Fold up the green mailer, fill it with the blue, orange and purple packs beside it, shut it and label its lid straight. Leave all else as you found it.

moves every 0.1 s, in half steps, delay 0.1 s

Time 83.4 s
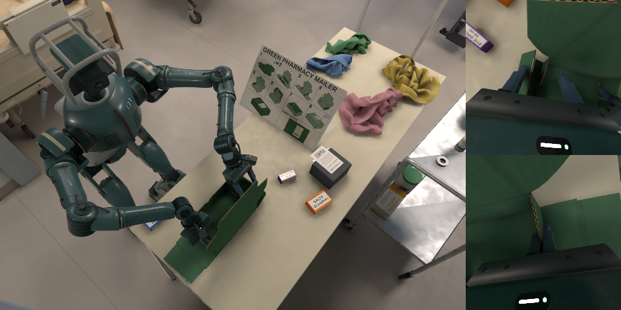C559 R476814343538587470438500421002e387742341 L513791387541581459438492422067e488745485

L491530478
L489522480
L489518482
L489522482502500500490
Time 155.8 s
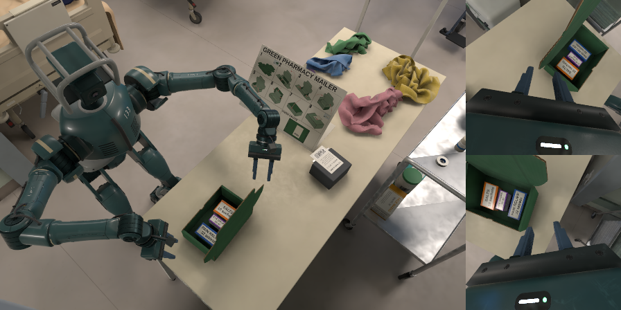C559 R452773327539592501496503400040e354724326 L523769388491577436401500513040e491744487

R551488482499466492500
R550486479497466491500
R552486478497466491500
R550486479499466494500
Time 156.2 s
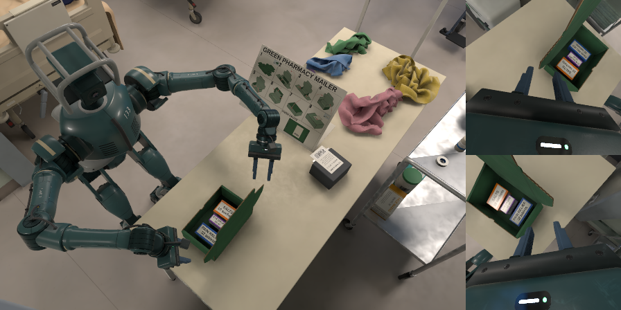C559 R463771323543590511522502402040e364729327 L523769388491576436401500513040e491744487

R537490485499474494500
R526492490499484496500
R511496494498492498500
R504498499
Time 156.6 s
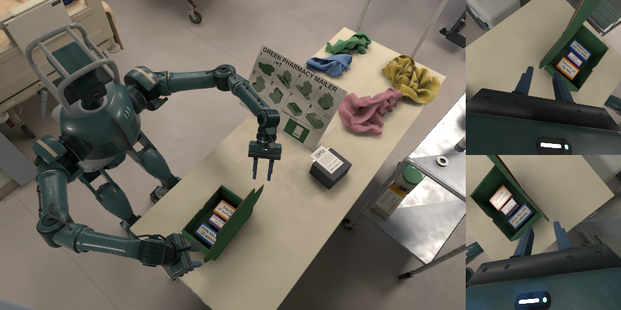C559 R471769320543588518538500407040e375732330 L523769388491576436401500513040e491744487

hold
hold
R510510500502500502500 L500510490502498502500
R520524501 L501520480503498505500
R528538504504500503500 L500534472
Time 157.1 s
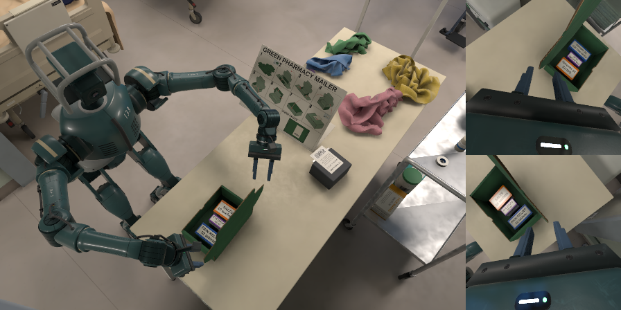C559 R471769320543588518538501408040e377732331 L522769387491577436401499513040e491744486

R528544504502500502488 L497538467504500503488
R521540509 L494534473
R510532512500500502473e508504503 L489526480500500500472
R500516516 L483516493
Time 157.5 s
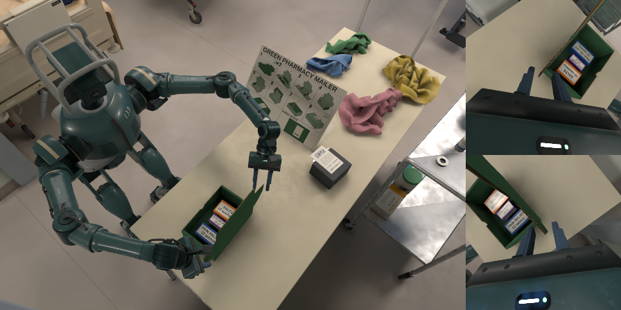C559 R477778321541589520539503408029e383737333 L522776381490578438401497513031e491746480

R491502519 L479504505
R485500520 L474500508
R487498520 L475498506
R492498515 L483498504
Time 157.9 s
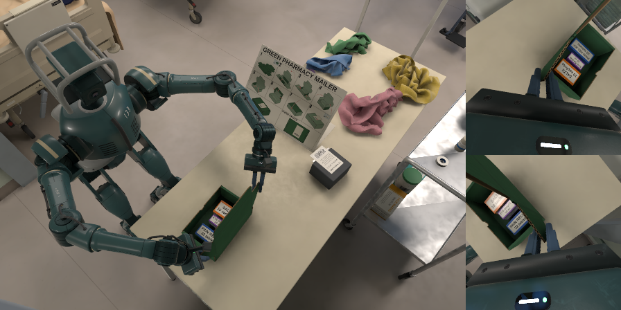C559 R475780324541589520539503408012e380735332 L518779381490578438401497512012e491747483

hold
hold
hold
R502500500500500498497 L498498500500500500497
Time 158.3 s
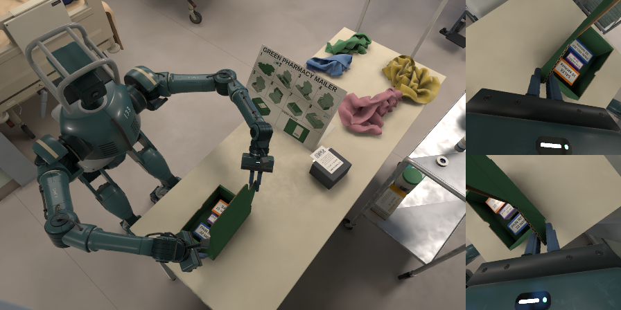C559 R474780326540589520539503408012e378735331 L516779382490578438401497513012e491747484

hold
R500500500500502500497
L502500500500500500497
R498500498
